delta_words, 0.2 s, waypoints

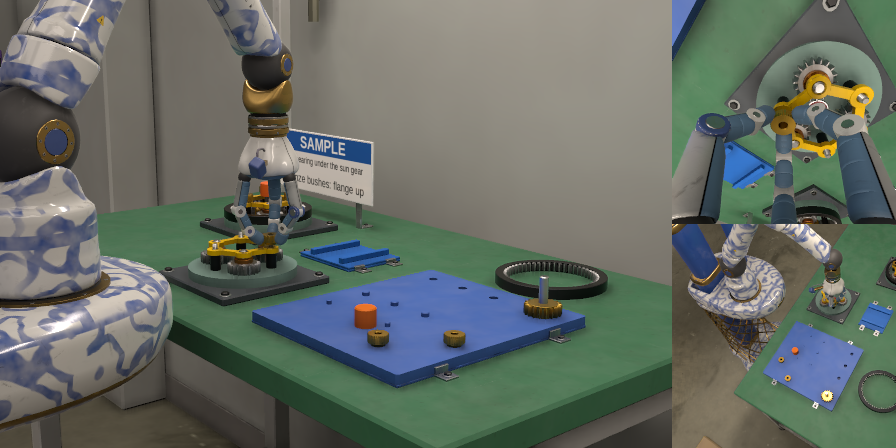R -99 325 1380, 0 100 0, -81 0 59, 20, tips 0 -19 146, 15 9 146, -15 9 146. Base. Camera 1223, 0 22 98, 100 0 0

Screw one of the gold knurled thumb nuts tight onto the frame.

R near 1 cw 29 close 14t500515493i482489489m518487489 B500500500
